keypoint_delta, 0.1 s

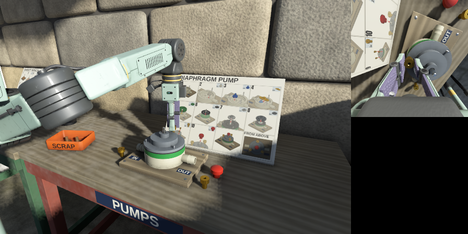R -13 251 652, 0 100 0, -15 0 -99, 22. Base. Camera 372, 0 33 95, 100 1 0

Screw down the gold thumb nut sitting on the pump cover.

R499500501518500486484500514
